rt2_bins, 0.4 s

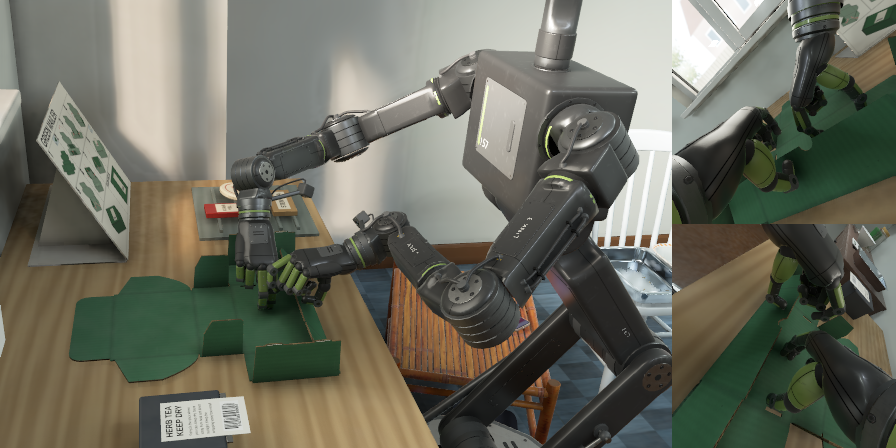R 508 -42 22, 1 -11 -99, 0 99 -11, 64, tips 15 7 124, 23 86 126, 6 87 125, -10 41 66, -22 39 59. L 476 52 55, 45 2 -89, -89 -3 -45, 27, tips 16 -18 106, 16 -77 108, 6 -44 74, -10 -40 66, -22 -39 60. Base. Camera 699 1161 739, -24 -87 -42, -97 23 7

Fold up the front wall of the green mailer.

0 128 128 128 128 128 128 70 128 128 128 129 128 128 128 128 128 128 128 128 128 128 128 134 129 122 128 130 128 179 128 129 129 128 128 128 128 128 128 128 128 128 128 128 128 128 128 128
